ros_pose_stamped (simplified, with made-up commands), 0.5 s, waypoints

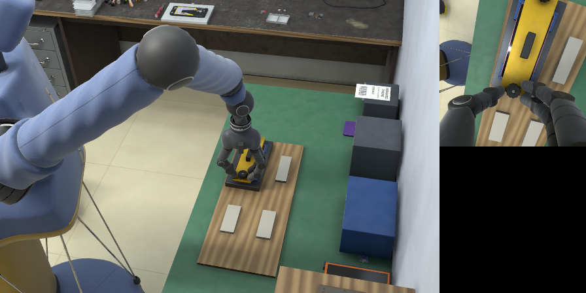R 657 -27 889, 0 1 -100, 99 -10 0, 30, tips 0 -27 177, 15 25 178, -15 25 178. Camera 577 -1273 2140, 1 74 -68, 100 -6 -5
pose: {position: {x: 0.6569, y: -0.0266, z: 0.8895}, orientation: {x: -0.742, y: -0.671, z: -0.001, w: 0.003}}
gripper: {position: 0.0297}
thumb: {thumb_x: 0.0000, thumb_y: -0.0270, thumb_z: 0.1768}
index: {index_x: 0.0152, index_y: 0.0252, index_z: 0.1781}
middle: {middle_x: -0.0152, middle_y: 0.0253, middle_z: 0.1780}

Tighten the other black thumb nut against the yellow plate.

pose: {position: {x: 0.6561, y: -0.0259, z: 0.8888}, orientation: {x: -0.746, y: -0.666, z: -0.003, w: 0.004}}
gripper: {position: 0.0197}
thumb: {thumb_x: 0.0000, thumb_y: -0.0220, thumb_z: 0.1768}
index: {index_x: 0.0152, index_y: 0.0202, index_z: 0.1781}
middle: {middle_x: -0.0152, middle_y: 0.0203, middle_z: 0.1779}
